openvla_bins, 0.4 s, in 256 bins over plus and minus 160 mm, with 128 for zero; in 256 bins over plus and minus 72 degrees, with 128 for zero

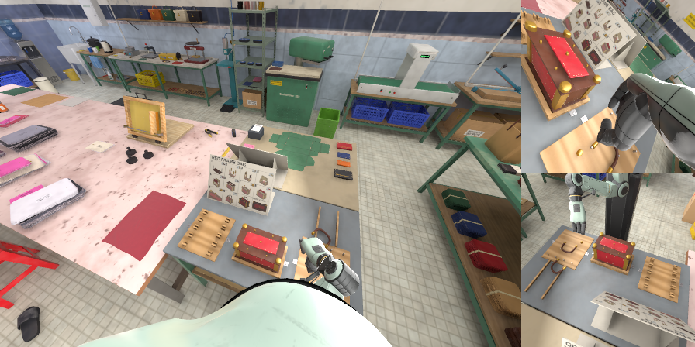R 189 359 734, 1 68 73, -16 -72 67, 14, tips 22 33 129, 23 80 131, 8 52 89, -13 48 80. Base. Head 23 46. Camera 940, 0 -70 -72

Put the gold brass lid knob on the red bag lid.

154 188 143 127 111 111 32 128 128 128 128 128 128 128 128 128 128 128 128 128 128 128 128 128
